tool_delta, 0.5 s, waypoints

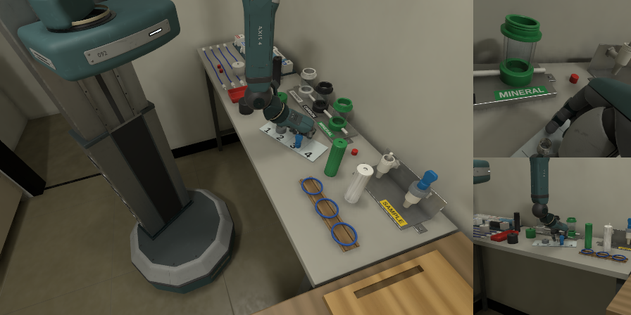R 180 553 606, 20 91 38, 88 0 -47, 18, tips 16 24 124, 15 69 125, 6 44 74. Base. Camera 576, -5 73 68, 100 7 0

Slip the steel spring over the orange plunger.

R499499500500500500493t500505500i500496500m500500500 B500500500
